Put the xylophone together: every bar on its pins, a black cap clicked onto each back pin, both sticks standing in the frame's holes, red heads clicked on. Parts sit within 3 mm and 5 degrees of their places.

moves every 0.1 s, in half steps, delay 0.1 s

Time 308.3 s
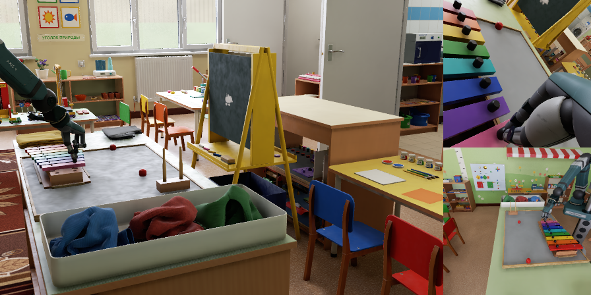C514 R373607656500600501555499584000t513540625i517550625m507543571e321501572

hold
Rt502505499i500498499m500500502
R487512505t502504500i500499500
R494488501496504500500t502498500i499505501
R519472493497508499500t502491500i499511500m499500502
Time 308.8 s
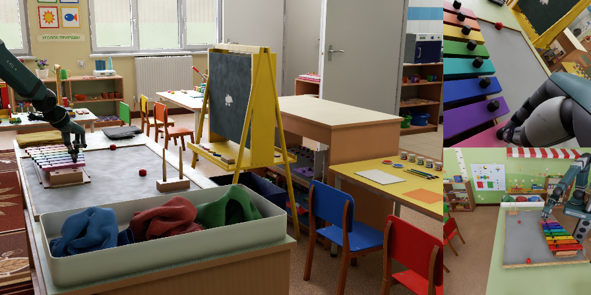C514 R374607655499600501555500584000t514541625i517552626m507543572e320501571

R556466481499516498500t501489499i498513500
R581472471499522498500i499509500m500500501
R592478467499524498500
R595478465499522498500t500498500
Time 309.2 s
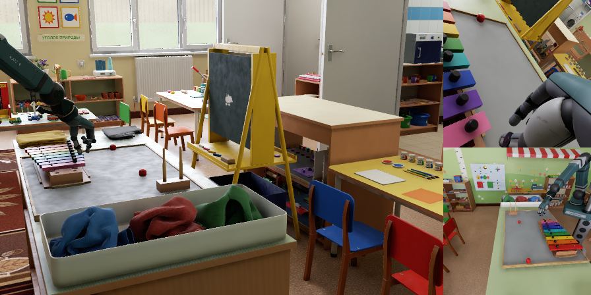C514 R388601650499600500564501577008t515530624i515563626m506543574e324500568

R595476465499522498500
R597478464499520498500
R597480464498520497500
R597478464498520497500
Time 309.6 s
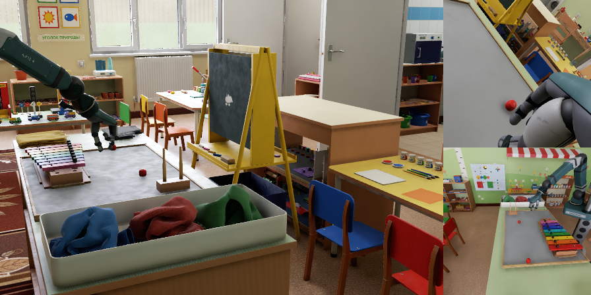C514 R409596641499600500574501567009t515529624i515564626m506543574e331502567

R597478464499518498500
R598478466499518498500
R598480466499518498500
R597480464499516498500
